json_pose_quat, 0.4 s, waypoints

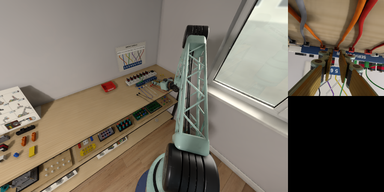R 805 -562 26, 94 4 -34, -4 100 0, 17. Base. Camera 46 160 752, 59 -44 -68, -60 -80 0
{"arm": {"position": [0.805, -0.562, 0.026], "rotation": [0.573, -0.018, 0.819, 0.012], "gripper": 0.017}, "base": [0.000, 0.000, 0.000]}

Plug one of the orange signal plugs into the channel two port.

{"arm": {"position": [0.804, -0.562, 0.026], "gripper": 0.000}}
